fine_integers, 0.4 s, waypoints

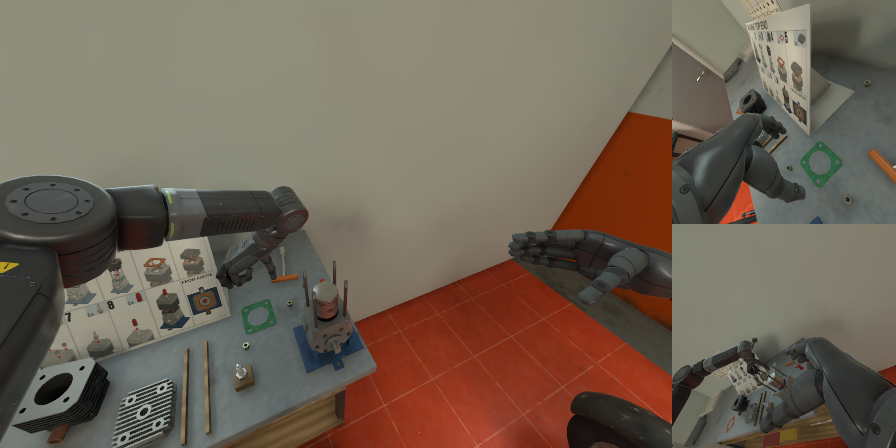R 281 -356 372, 0 99 -17, 100 -1 -7, 96, tips 15 -12 123, 21 106 124, 4 106 125, -13 107 122, -28 104 102. L 511 123 164, 0 0 -100, 4 -100 0, 85, tips 15 3 124, 24 -96 125, 6 -97 125, -10 -40 66, -21 -39 60. Base. Camera 77 -16 639, 79 -12 -61, -15 -99 0
28147,-35631,37169,-13724,-12779,-10783,9600,1498,-1206,12306,2111,10566,12423,396,10633,12532,-1253,10669,12162,-2815,10437,10222,51098,12295,16418,31389,550,-44,8461,1498,278,12445,2355,-9648,12519,583,-9719,12529,-979,-3989,6645,-2093,-3867,5962,0,0,0

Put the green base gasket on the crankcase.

28122,-35665,37163,-13710,-12775,-10790,9600,1492,-1200,12307,2113,10562,12425,393,10631,12533,-1256,10666,12164,-2816,10434,10224,51575,13840,4953,31100,4511,11,8450,1508,292,12441,2409,-9632,12561,586,-9723,12524,-1066,-3998,6601,-2055,-3871,5964,4,-14,-2
